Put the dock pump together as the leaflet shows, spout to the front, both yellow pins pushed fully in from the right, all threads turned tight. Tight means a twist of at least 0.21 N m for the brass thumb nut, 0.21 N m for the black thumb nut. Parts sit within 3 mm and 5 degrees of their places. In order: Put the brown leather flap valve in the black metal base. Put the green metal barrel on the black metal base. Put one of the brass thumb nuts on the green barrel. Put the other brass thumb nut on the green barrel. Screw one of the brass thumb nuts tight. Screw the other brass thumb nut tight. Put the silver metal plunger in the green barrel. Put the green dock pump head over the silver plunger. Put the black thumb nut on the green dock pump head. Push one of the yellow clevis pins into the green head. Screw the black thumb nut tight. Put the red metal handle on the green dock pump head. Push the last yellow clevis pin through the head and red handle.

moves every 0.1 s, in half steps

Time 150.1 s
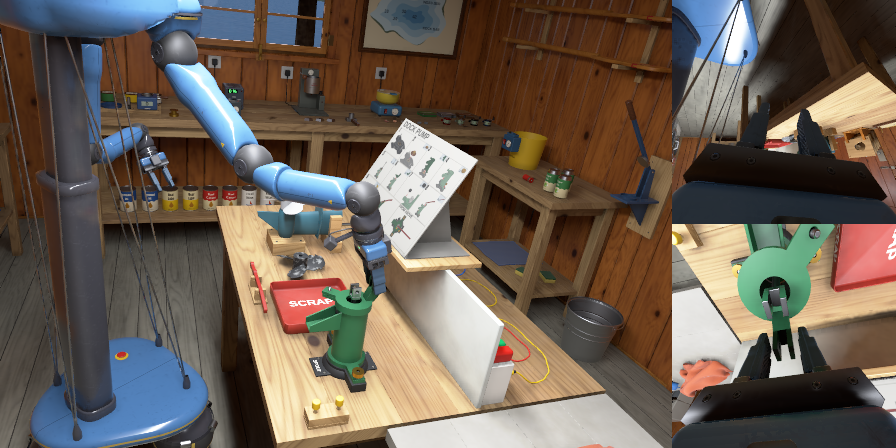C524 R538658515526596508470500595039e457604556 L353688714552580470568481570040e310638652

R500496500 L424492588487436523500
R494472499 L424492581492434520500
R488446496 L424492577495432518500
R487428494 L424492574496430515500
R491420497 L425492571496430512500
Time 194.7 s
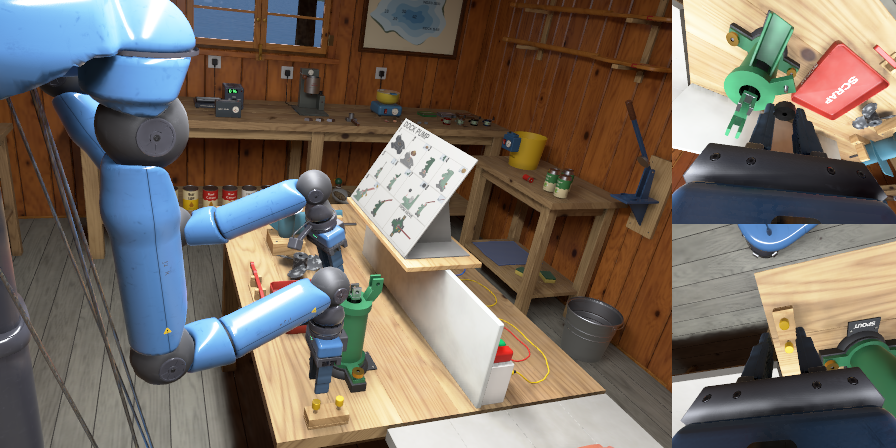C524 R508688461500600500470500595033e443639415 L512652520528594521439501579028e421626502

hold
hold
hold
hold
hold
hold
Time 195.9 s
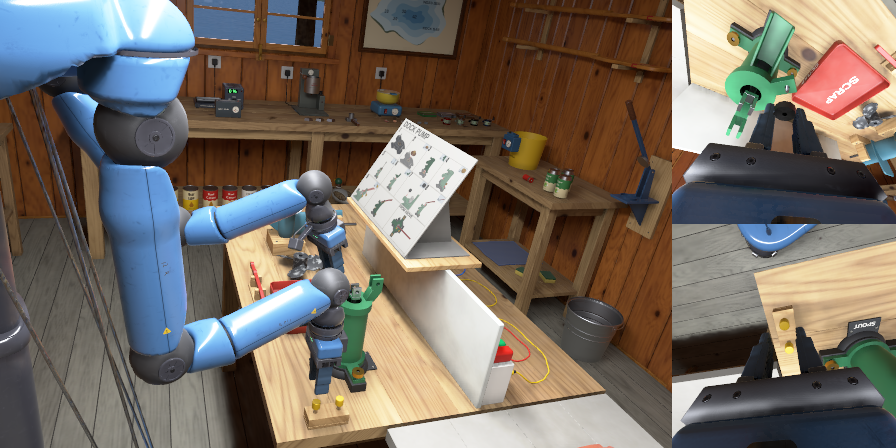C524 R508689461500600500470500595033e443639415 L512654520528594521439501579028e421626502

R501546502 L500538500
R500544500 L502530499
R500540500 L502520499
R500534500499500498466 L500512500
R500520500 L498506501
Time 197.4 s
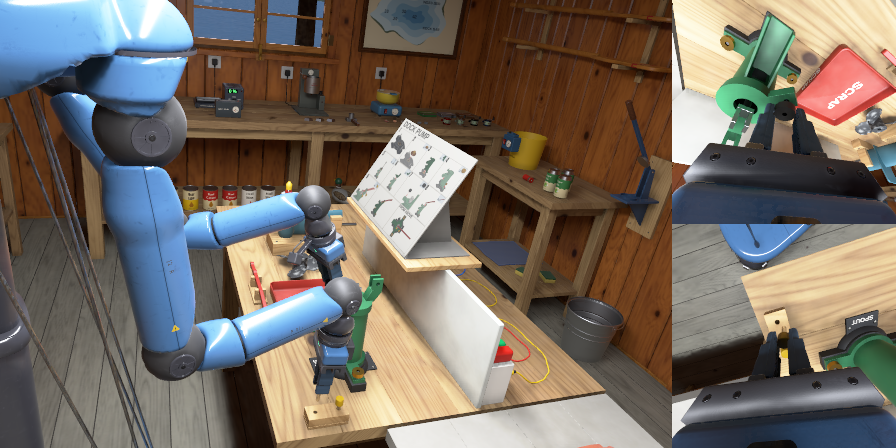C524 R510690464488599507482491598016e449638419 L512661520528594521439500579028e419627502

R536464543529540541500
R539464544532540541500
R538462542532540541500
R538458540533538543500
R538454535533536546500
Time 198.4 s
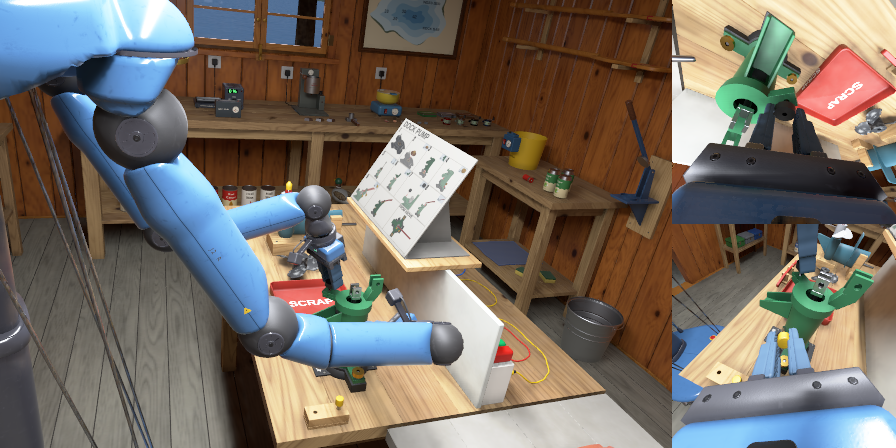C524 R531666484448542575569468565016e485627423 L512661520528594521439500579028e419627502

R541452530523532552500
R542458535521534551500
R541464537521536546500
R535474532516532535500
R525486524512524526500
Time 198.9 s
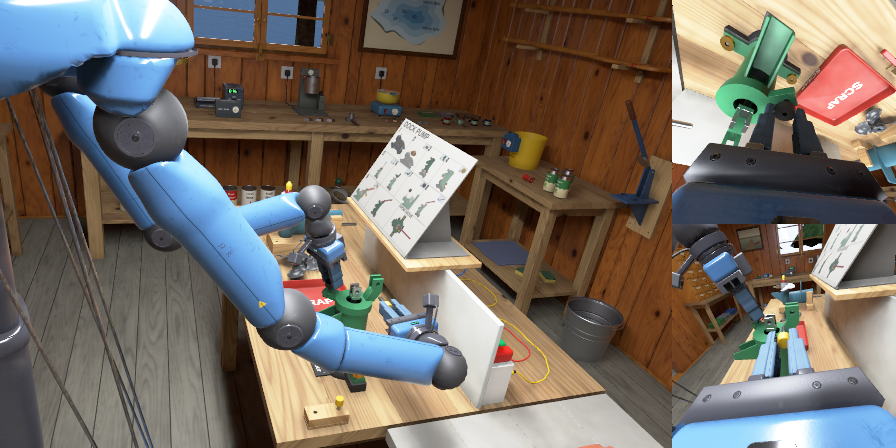C524 R542655493465505593593495536016e490623423 L512661520528594521439500579028e419627502

R513492513507514514500
R505498504502504503500
R501500502
hold
hold
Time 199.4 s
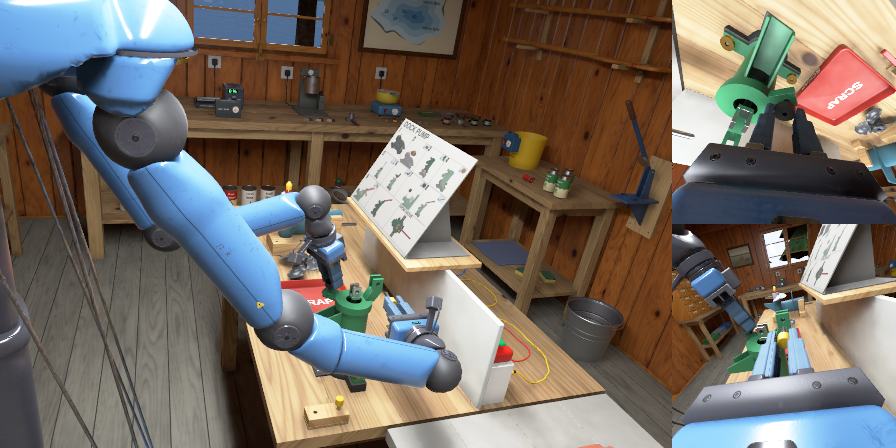C524 R544654494470500595595500530016e489624423 L512661520528594521439500579028e419627502

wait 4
R501500502
hold
hold
hold
L501504502
L501502502
L499502503
L498502504
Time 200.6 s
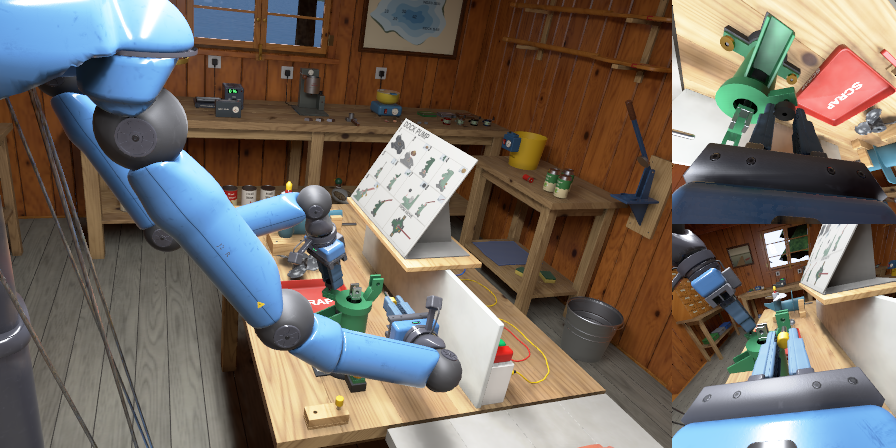C524 R544654495470500595595500530016e490624423 L513661520527594521439500579028e420627502

L497502502
L497500499
L498500497
L498500494
L499500496
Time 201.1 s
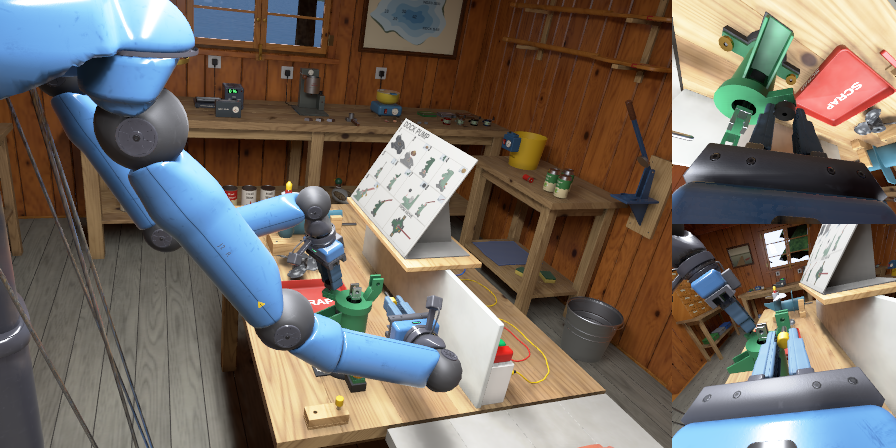C524 R544654495470500595595500530016e490624423 L512661520527594522439500579028e419627502

R500500500 L501500494
L502500496
L503500498
L504500499
L503500501
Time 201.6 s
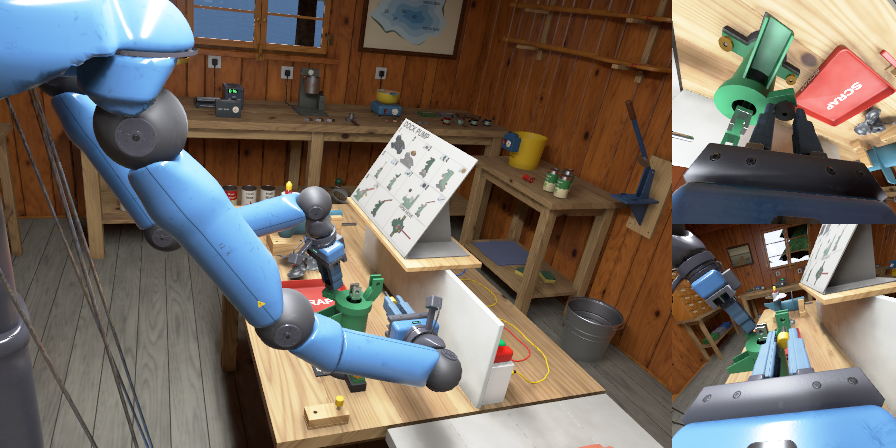C524 R544654495470500595595500530016e490624424 L512661520527594521439499579028e420627502

hold
L500500500
L499500498
hold
hold
L499502498
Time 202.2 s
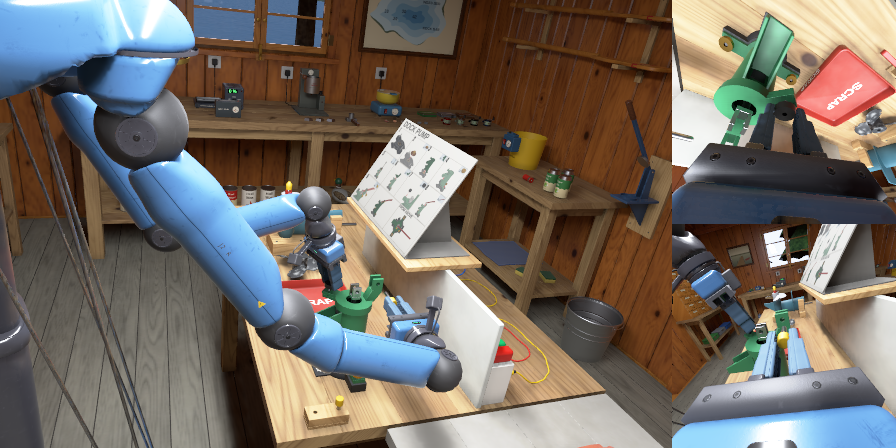C524 R544654495470500595595500530016e490624423 L512662520527594521439500579028e419627502

L499504498500504500500
L501506497500526500500
L502504496498552501500
L503502493498576501500
L502502492500588500500
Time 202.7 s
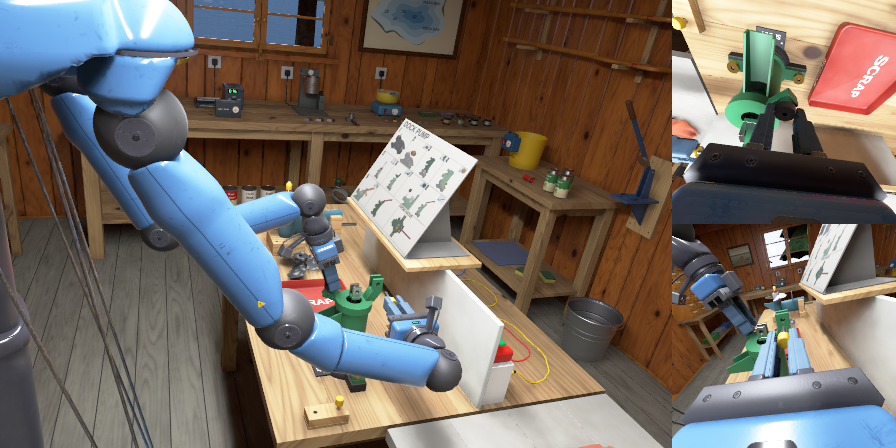C524 R544654495470500595595500530016e490624423 L513662519533594507479500598028e417628504

L500502493499580498500
L501502494500564500510
L499502496500538500505
hold
hold
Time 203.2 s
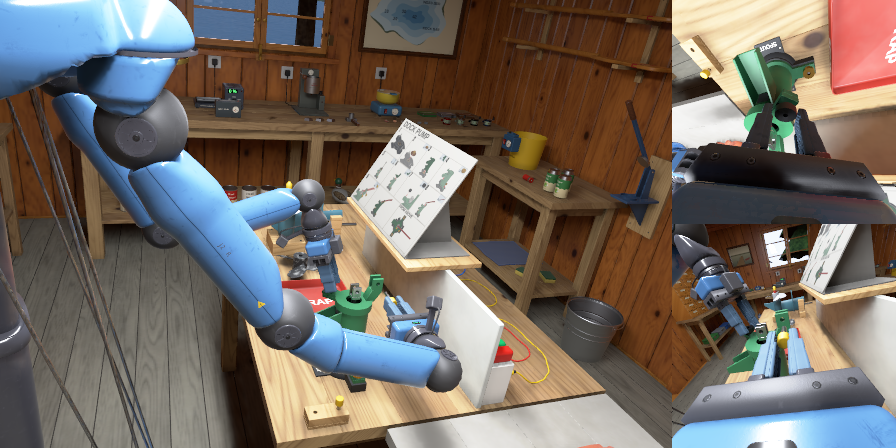C524 R544654495470500595595500530016e490624423 L513663518534594494519500598033e417628507

hold
hold
L497498499
L482500498
L474504493
L508504487
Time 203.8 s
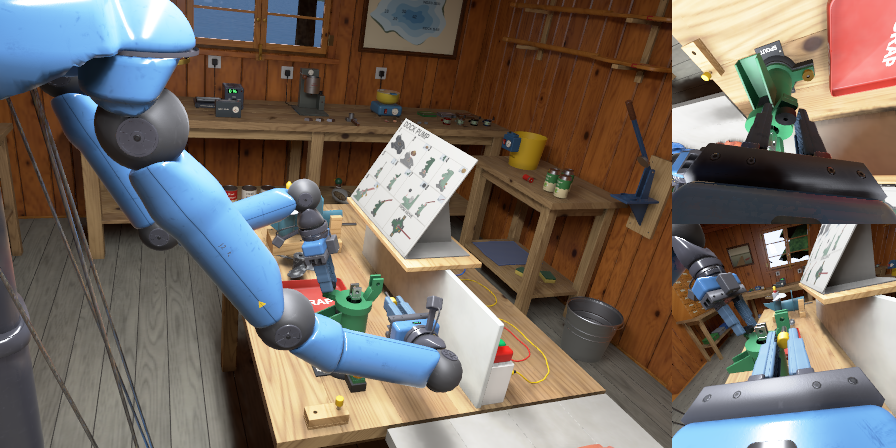C524 R544654495470500595595500530016e490624423 L510663518535594494518499598034e414630507

L549502484
L547500495
L518500512
L473498520
L441498515
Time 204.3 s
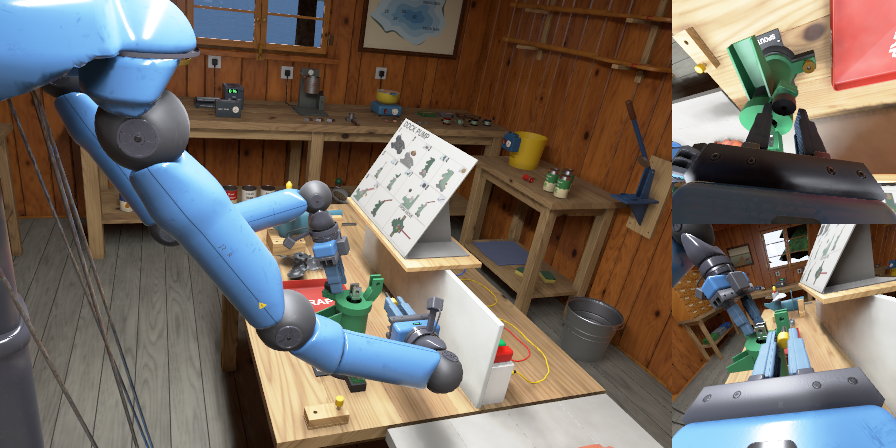C524 R545654494470500595595500530016e490624423 L515663519534594494518500598033e418627508

L448500501
L481500486
L529498478
L562500481
L552500495
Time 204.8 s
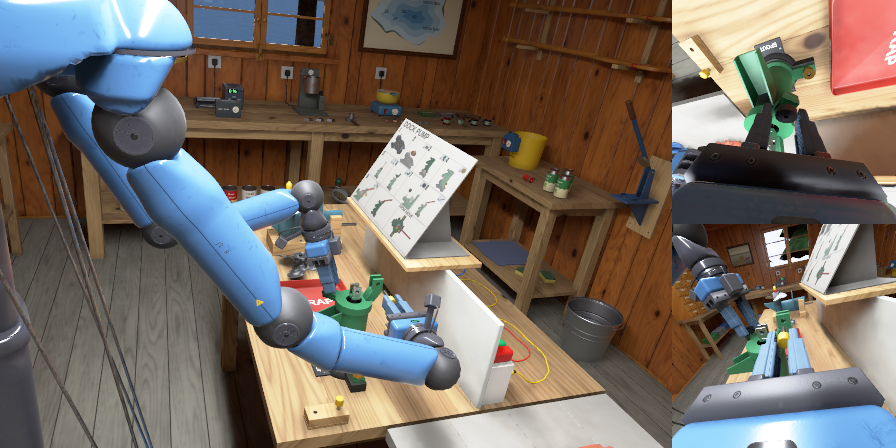C524 R544654496470501595595500530016e490624424 L514663518534594494518500598033e418627507

L519498511
L471496522
L436498516
L446500502
L483500485
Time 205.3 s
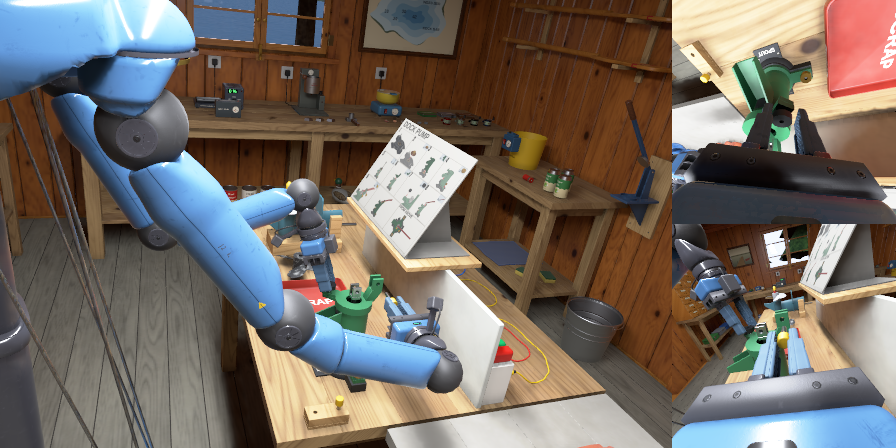C524 R544654495470500595595500530016e490623423 L509663519534594494518500598033e413630507

L531500477
L562500481
L552500495
L520500513
L471498522
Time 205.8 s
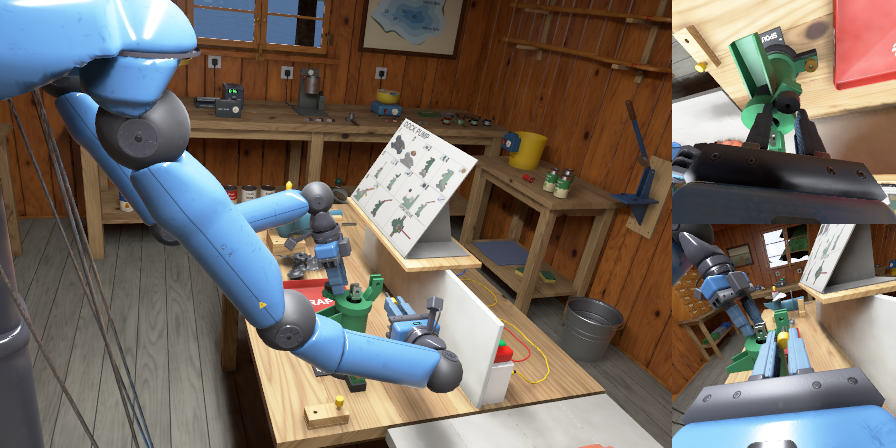C524 R545655495470500595595500530016e490624423 L518663518534594494518500598033e421626508

L436498516
L446500502
L481498486
L531500477
L563500482
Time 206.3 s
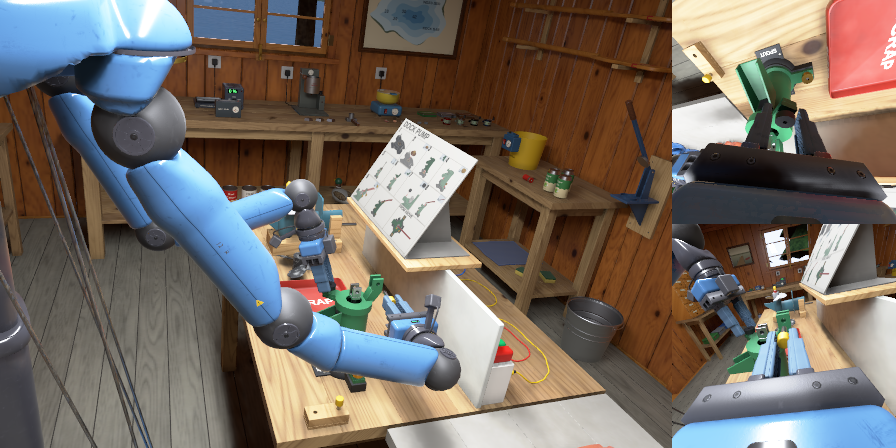C524 R544654495470501595595499530016e490624424 L510663518534594494518499598034e415629507

L552500495
L519498511
L470498520
L439498516
L464500504
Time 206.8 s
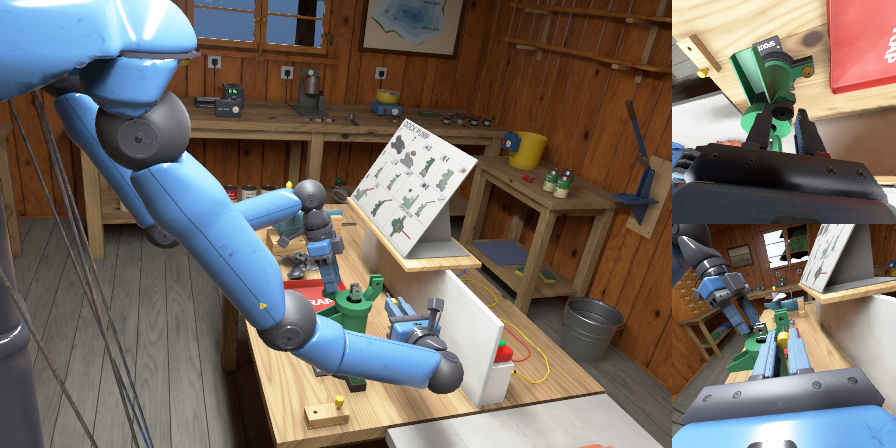C524 R545654494470500595595500530016e490623423 L511663519534594494518500598033e416629507

L509498492
L521500488
hold
L503500498
hold
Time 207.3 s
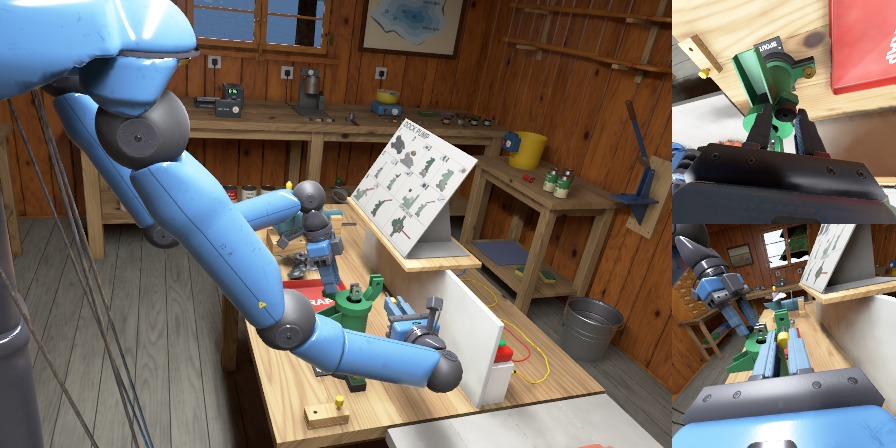C524 R545654495470500595595500530016e490624423 L513663518534594494518500598033e417628507

hold
hold
L498498501
hold
L500500500
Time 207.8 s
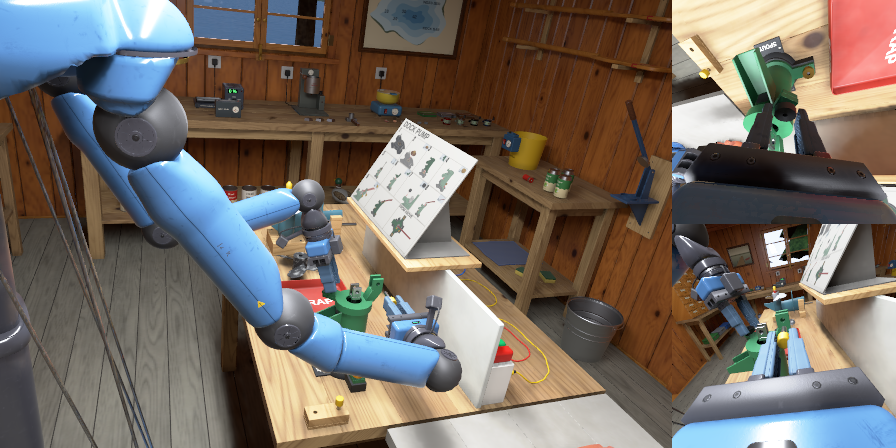C524 R544654495470500595595500530016e490624423 L513663518534594494518500598033e417628507

hold
hold
L479498497
L470498494
L507500488
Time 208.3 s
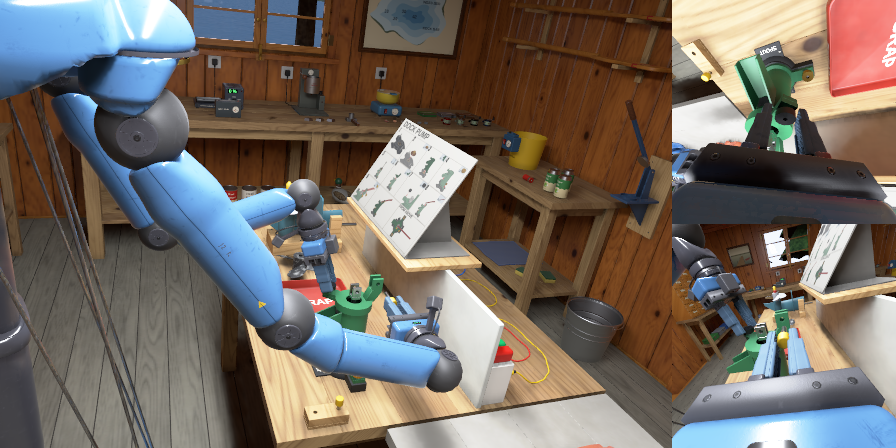C524 R544654495470500595595500530016e490624423 L510663518534594494518500598034e414630507

L549500484
L549500494
L519500511
L473498520
L439498516
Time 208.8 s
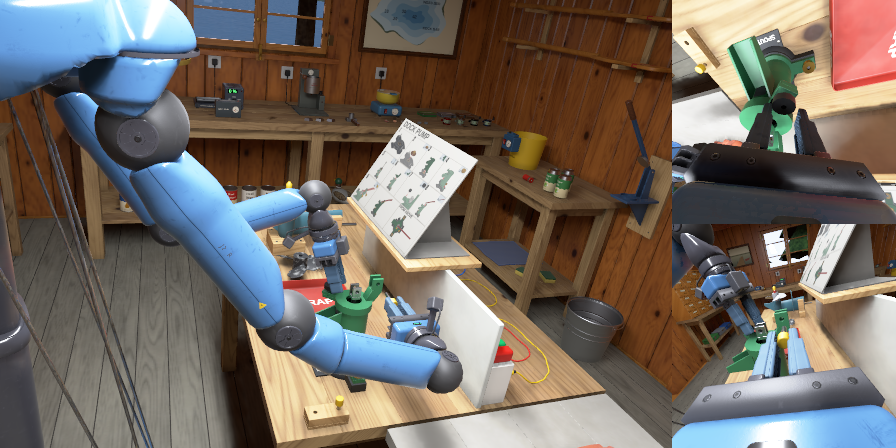C524 R545654494470500595595500530016e490624423 L515663519534594494518500598033e418627508

L448500501
L480500484
L529500478
L561500484
L552500495
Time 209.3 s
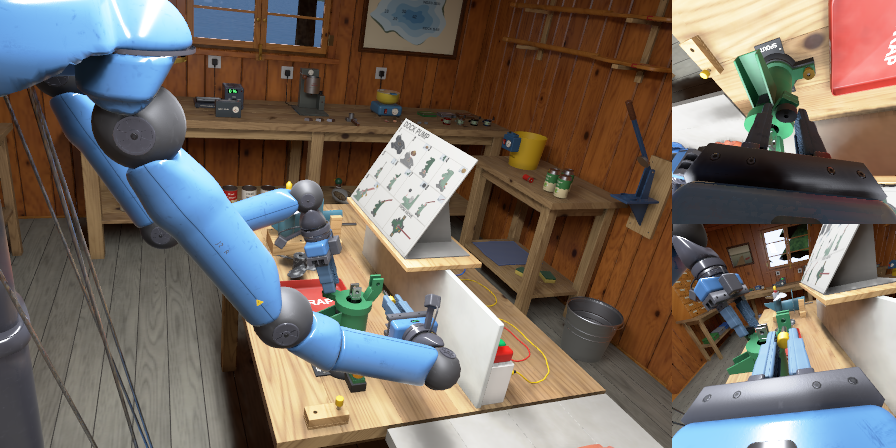C524 R544654495470501595595500530016e490624424 L514663518534594494518500598033e418628507

L520498513
L471498522
L436498516
L446500502
L481498486
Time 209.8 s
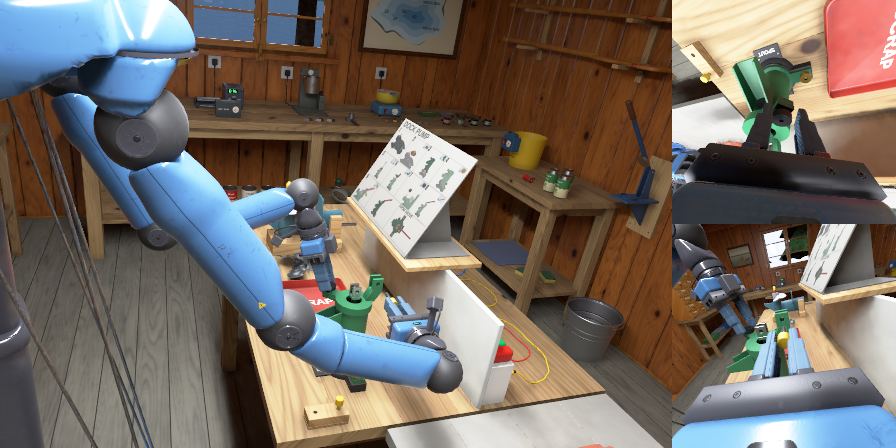C524 R544654495470500595595500530016e490623423 L508663520534594494518500598033e413630507

L529500478
L563502482
L553500496
L518498512
L468498521
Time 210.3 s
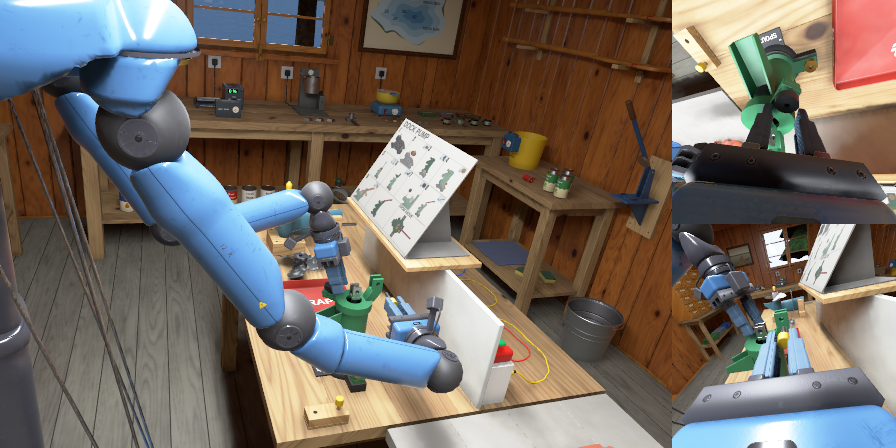C524 R545655495470500595595500530016e490624423 L517663518534594494518500598033e420626508

L436498516
L448500501
L481500486
L530500480
L563500482
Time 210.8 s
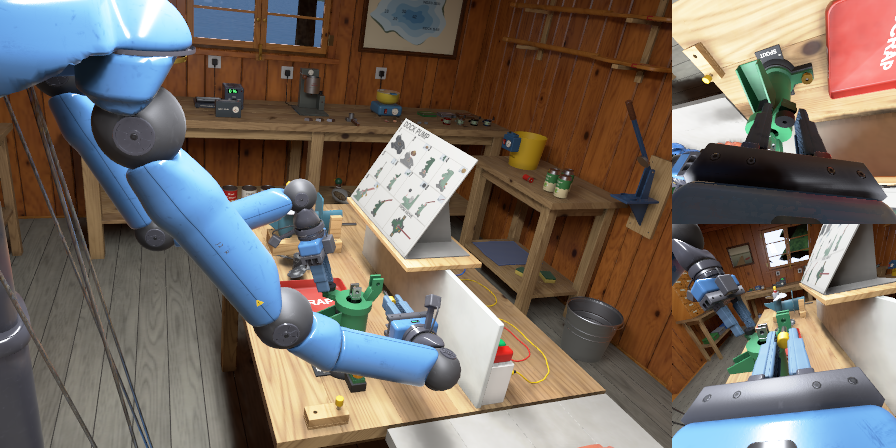C524 R544654495470501595595499530016e490624424 L510663518534594494518500598034e415629507

L552498495
L518498512
L469498523
L440498518
L466500503
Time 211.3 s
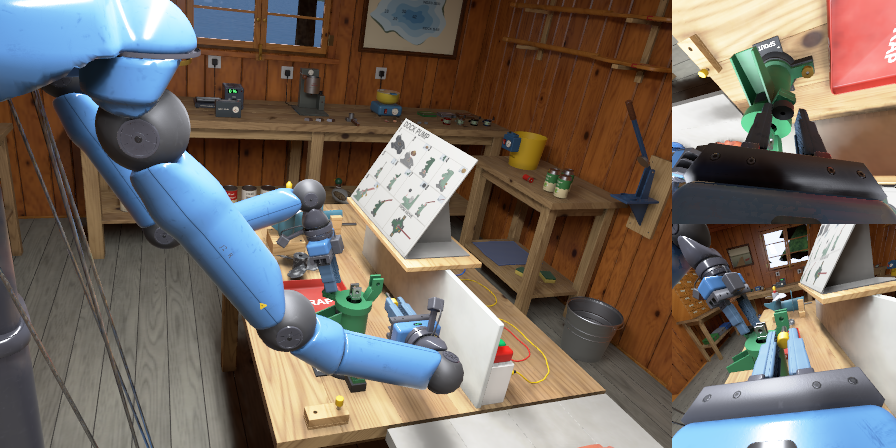C524 R545654494470500595595500530016e490623423 L511663519534594493518500598033e415629507

L507498493
L519500490
hold
hold
hold
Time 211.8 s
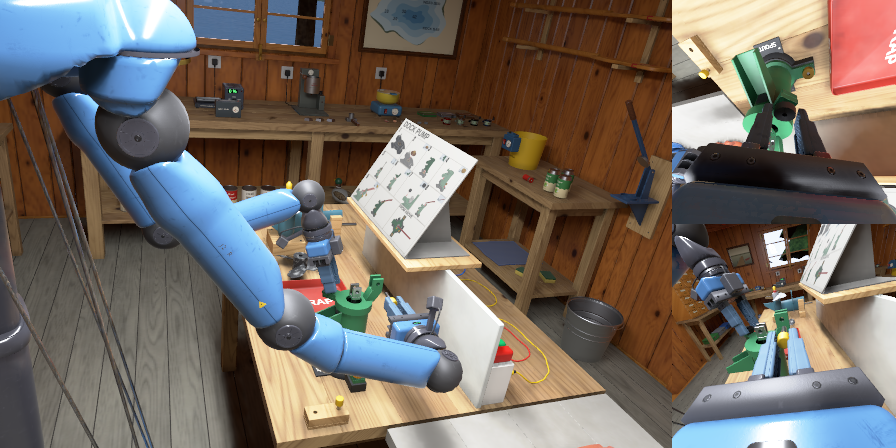C524 R545654495470500595595500530016e490624424 L513663518534594494518500598033e417628507

hold
hold
L482500498
L474500493
L509500489
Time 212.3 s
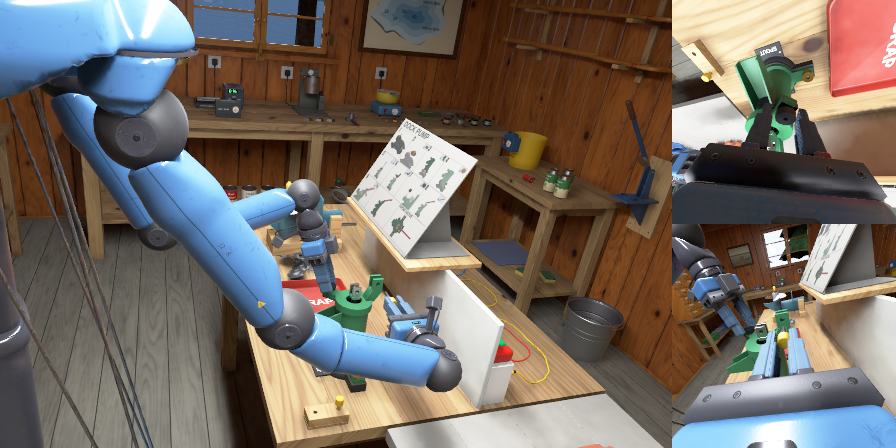C524 R544654495470500595595500530016e490624424 L510663518535594494518499598034e414630507

L548500485
L545498496
L518498512
L473498520
L441498515
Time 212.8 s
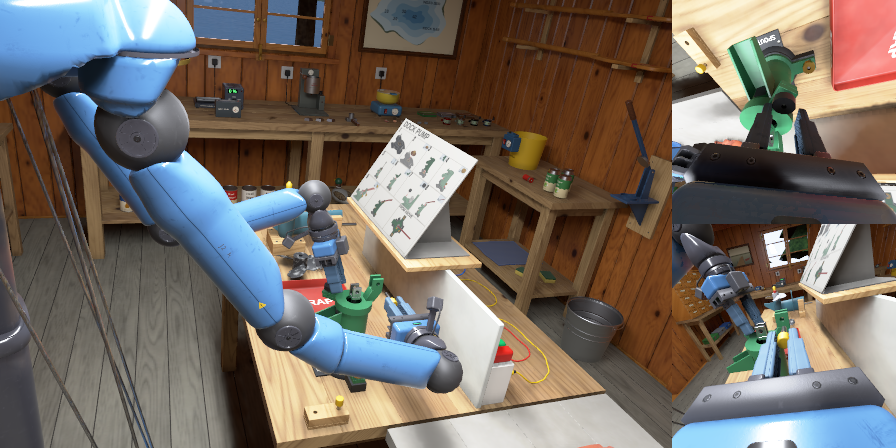C524 R545654494470500595595500530016e490624423 L515663519534594494518500598033e418627508

L449500503
L481500486
L528500477
L560500482
L550502496
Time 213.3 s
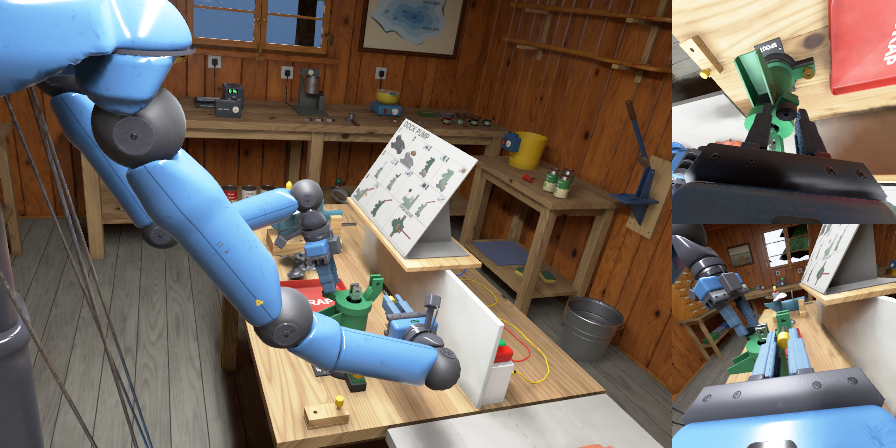C524 R544654495470501595595500530016e490624424 L514663518534594494518500598033e418628507

L519500511
L473500520
L438498515
L445498503
L480498487
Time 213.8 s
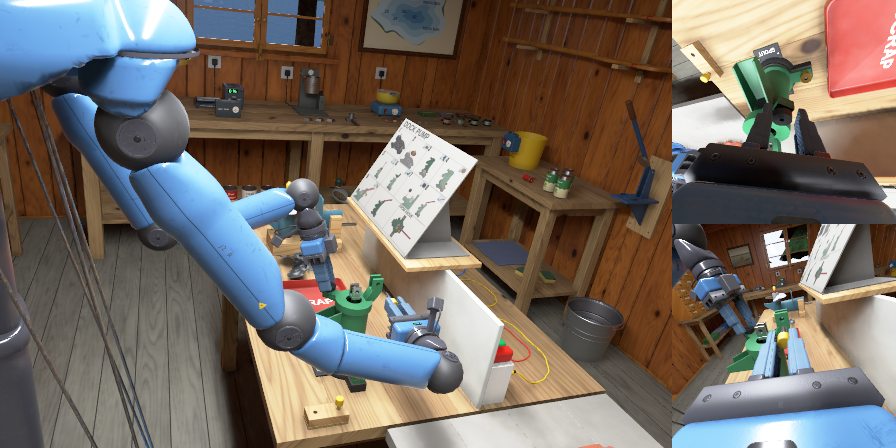C524 R544654494470500595595500530016e490623423 L508663519534594494518500598033e413630507

L529500478
L563502482
L556504494
L522502512
L473500520
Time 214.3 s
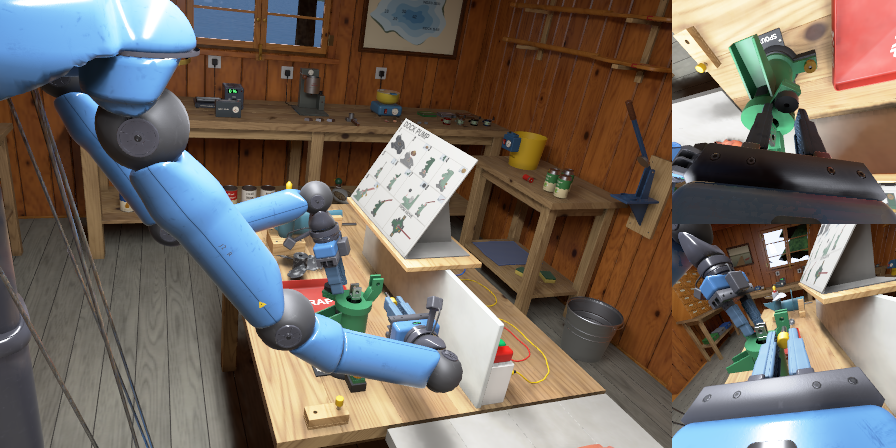C524 R545655495470500595595500530016e490624423 L517663519534594494518500598033e420626508

L441496515
L460498505
L502498492501500502467
L518500491
hold
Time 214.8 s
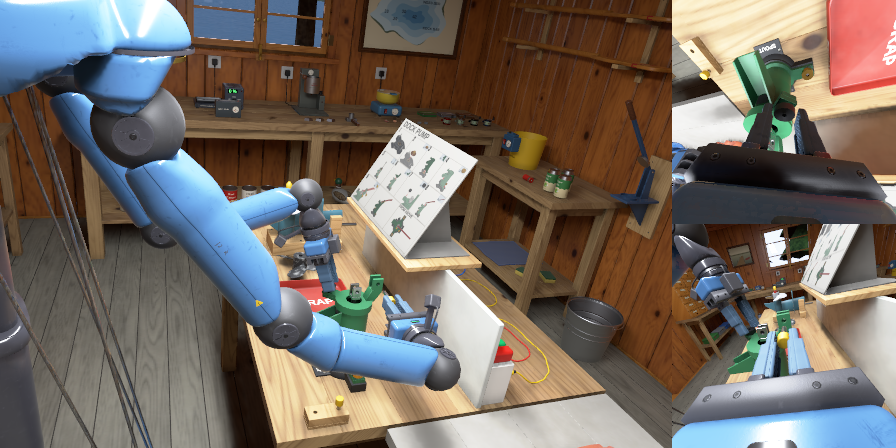C524 R544654495470501595595499530016e490624424 L512663519534594494518500598032e417628507

hold
hold
hold
L505500497499504498500
L505500497499518498500
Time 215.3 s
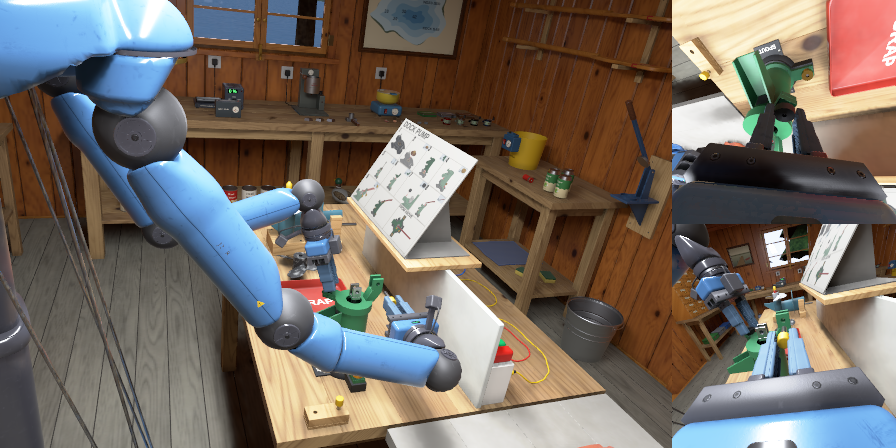C524 R544654495470500595595500530016e490624423 L512663519533594494518500598028e417628507

L504500495499538498500
L503500493499562498500
L500500493499580498500
L497500492500586500500
L494500494500584500500
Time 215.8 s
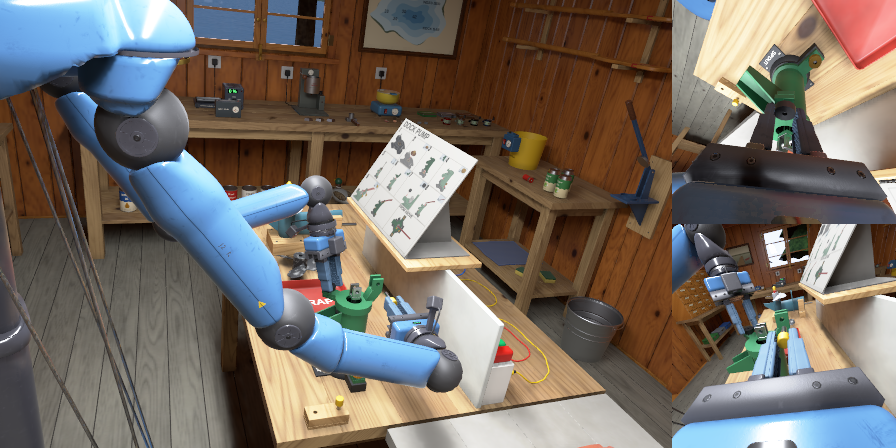C524 R544654495470500595595500530016e490624423 L512663517524594476570500571027e422625511

L495500496500568500500
L495500496500550500500
L496500498500528500500
hold
hold
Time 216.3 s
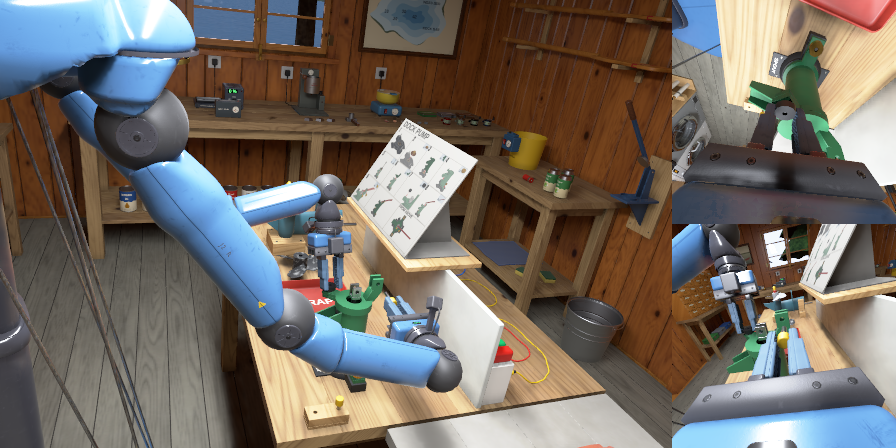C524 R544654495470500595595500530016e490624423 L512663517514594468591500542026e427621514

L496500498500520500500
L494500499500536500500
L494500499500540500500
L496500498502538499500
L496500498502524499500
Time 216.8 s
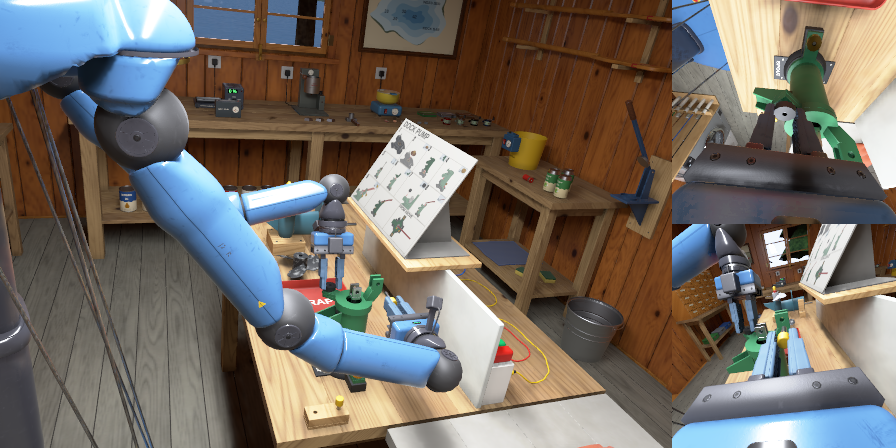C524 R544654495470500595595500530016e490624423 L511663517506594466598500517028e431618515

L496500498500510500500
hold
hold
L496500498500502500522
hold
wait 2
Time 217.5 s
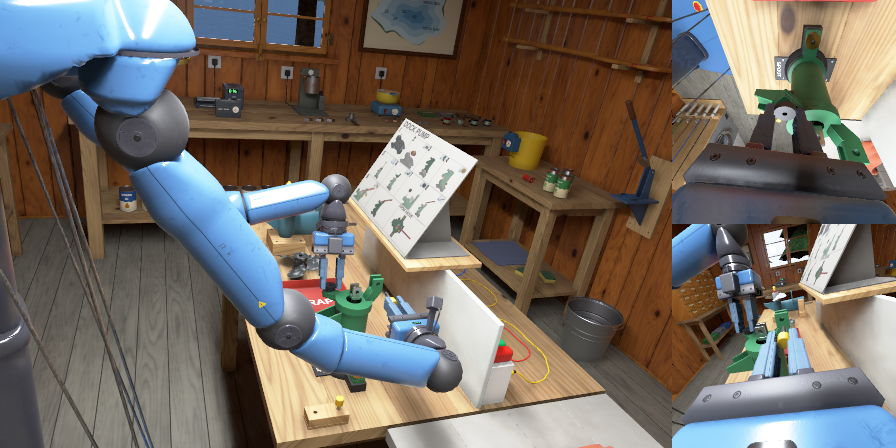C524 R545654495470500595595500530016e490624423 L511663517505594466599500514028e431617515

hold
L500498500
hold
hold
L499482506
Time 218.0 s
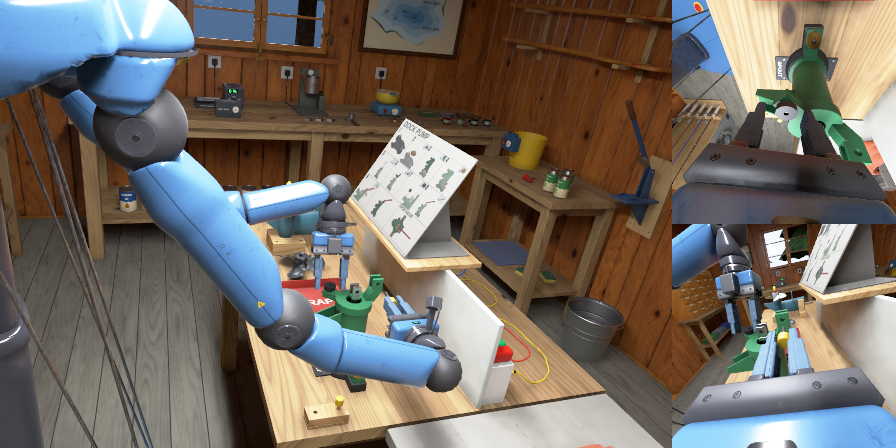C524 R544654495470500595595500530016e490624423 L511663517505594466599500513050e431617515

L497452514
L486450533503498501500
L465478556504496502500
L449512572504496502496
L441536577506496501500
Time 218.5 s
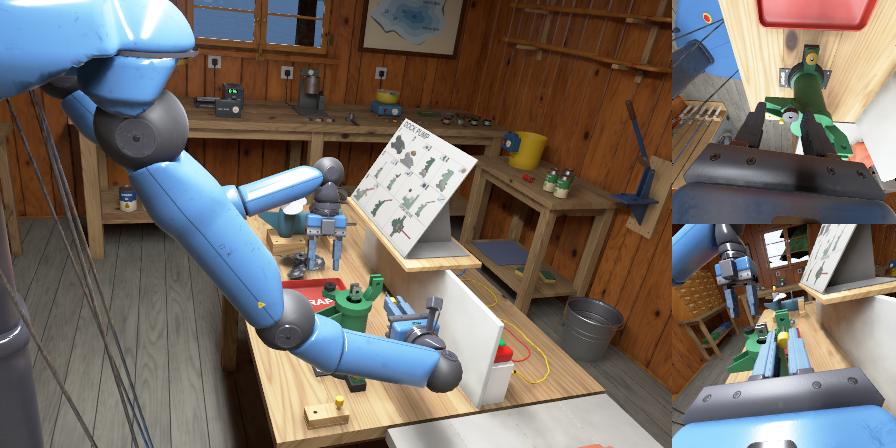C524 R544654495470500595595500530016e490624423 L504657528505595468599500515050e428619519

L438548577506494501494
L438552577506494501500
L439552579507494503500
L439550579508494502500
L439550579508494502496
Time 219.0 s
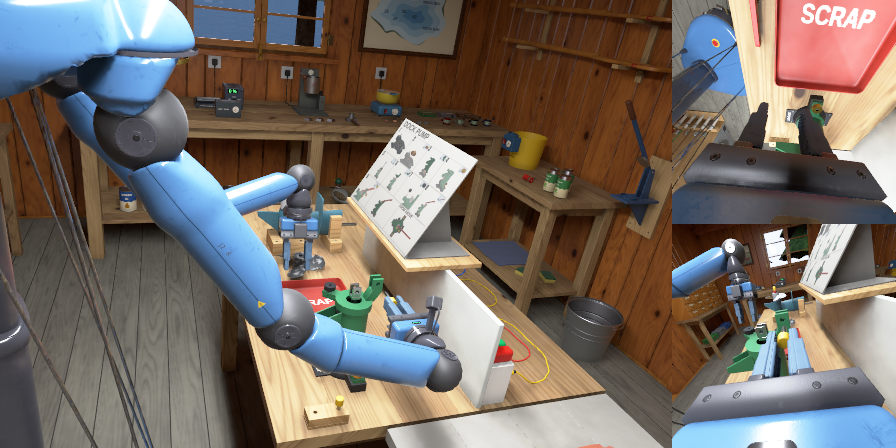C524 R544654495470500595595500530016e490624423 L487671550505596474598500521044e416625524

L436552578507494503500
L439550579506494501500
L439550579507494500500
L438550577508494502496
L440548576507494503500
